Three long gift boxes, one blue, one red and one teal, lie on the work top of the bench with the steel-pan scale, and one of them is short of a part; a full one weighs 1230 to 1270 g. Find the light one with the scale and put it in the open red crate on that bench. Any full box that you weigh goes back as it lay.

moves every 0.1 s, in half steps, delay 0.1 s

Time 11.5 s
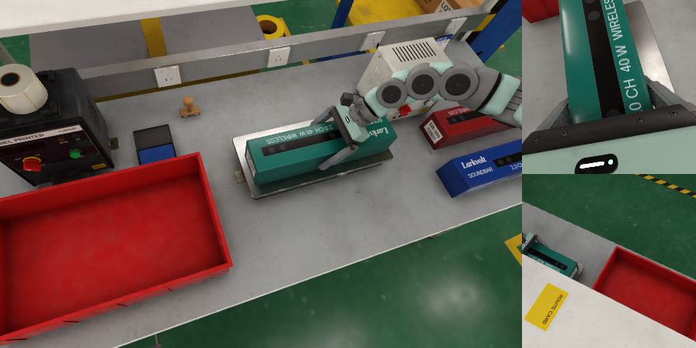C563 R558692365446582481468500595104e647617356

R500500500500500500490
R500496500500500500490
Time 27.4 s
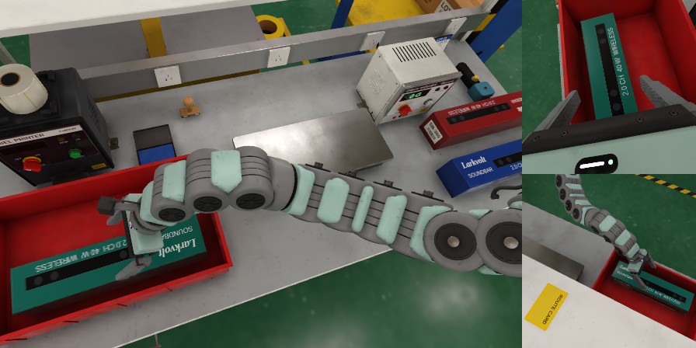C563 R442676288445582481466499594110e536627305

R499496503
hold
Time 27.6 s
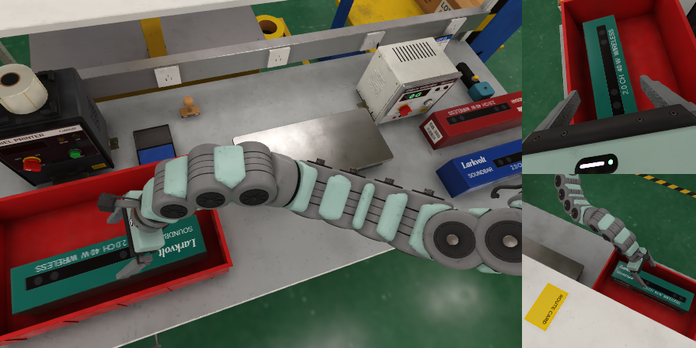C563 R443674288446582481466500594110e537626306

hold
hold
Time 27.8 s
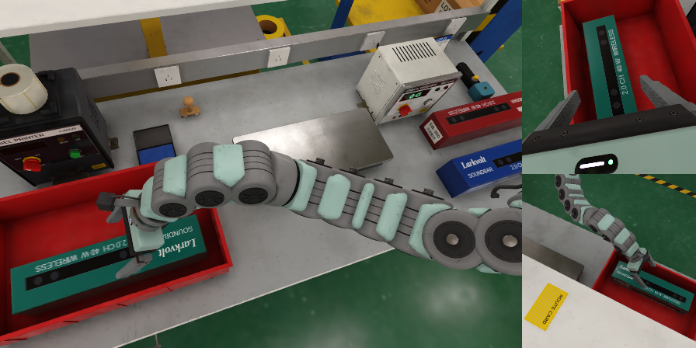C563 R443674288446582480466500594110e536626306

hold
R503502501
R506502501
R504502499
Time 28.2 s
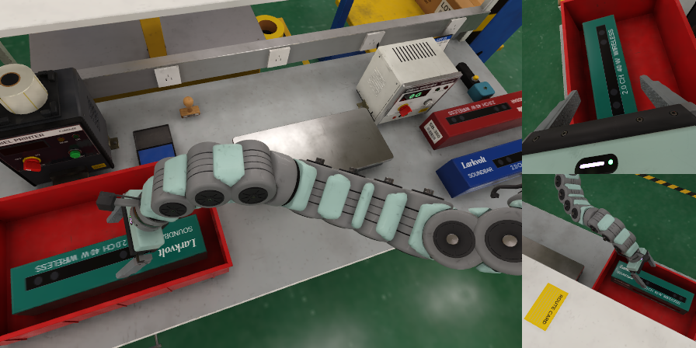C563 R443674288446582480466500594110e537626306

hold
hold
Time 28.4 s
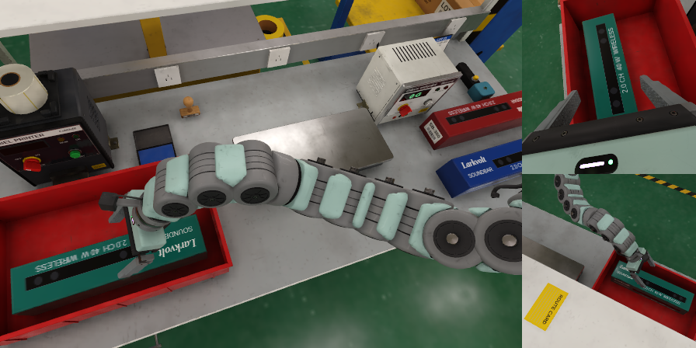C563 R443675288446582480466500594110e537627306

R500500500
hold
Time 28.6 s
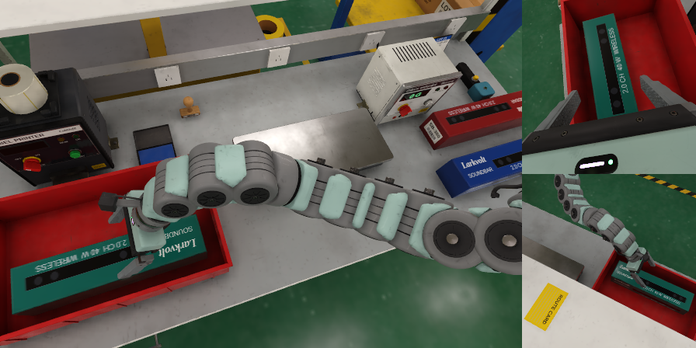C563 R443675288446582480466500594110e537627306

hold
hold
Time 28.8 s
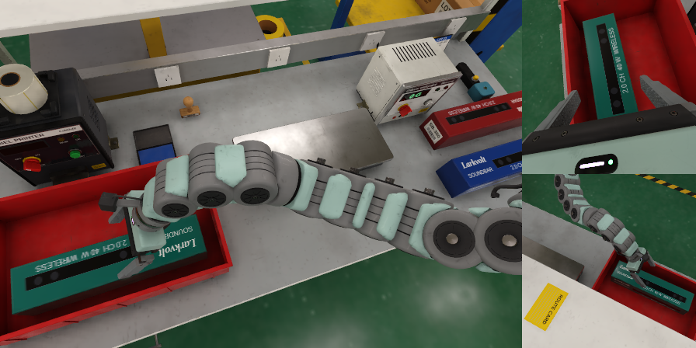C563 R443675288446582480466500594110e537627306

hold
hold
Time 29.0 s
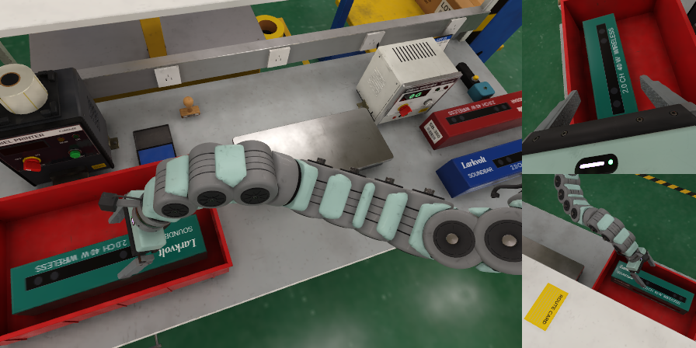C563 R443675288446582480466500594110e537627306

hold
hold
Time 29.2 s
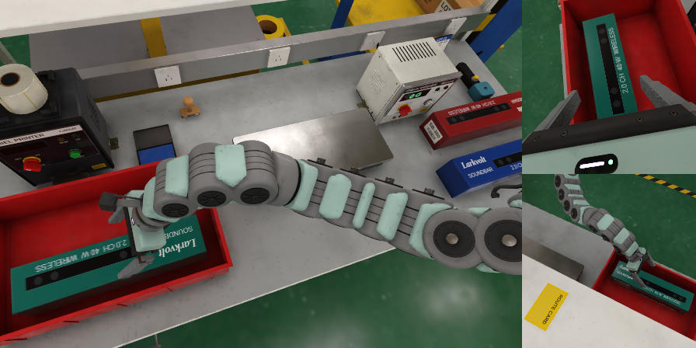C563 R443675288446582480466500594110e537627306

done
